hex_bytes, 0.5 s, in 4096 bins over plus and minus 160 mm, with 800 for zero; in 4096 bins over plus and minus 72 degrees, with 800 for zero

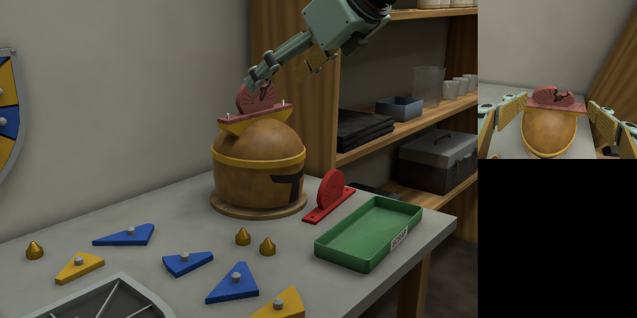R 76 138 932, -53 61 59, 73 -3 68, 135. Camera 420, -1 32 95, 100 3 0

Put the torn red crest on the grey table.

7A67A5ADA83481E7FF3C5
